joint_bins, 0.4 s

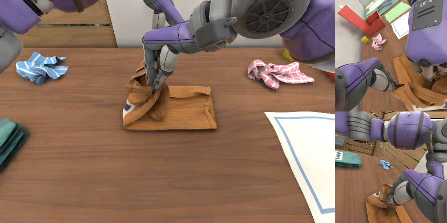R joints 128 42 -77 123 -104 57 -136, 476 30 142, 0 27 -96, 69 70 19, 0, tips 13 37 126, 19 50 125, 3 50 126, -13 47 122. L joints 130 17 -71 68 93 -90 -29, 601 20 141, 0 29 -96, -18 94 29, 0, tips 13 -40 126, 22 -50 126, 4 -50 127, -13 -47 122. Torso joints 250. Base. Head 0 49. Camera 209 0 349, 66 0 -75, 0 -100 0

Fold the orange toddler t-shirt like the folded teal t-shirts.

112 156 129 139 128 113 115 0 128 128 128 128 128 128 128 128 128 128 128 128 125 106 121 115 118 132 133 0 128 128 128 128 128 128 128 128 128 128 128 128 128 128 128 128 128 128
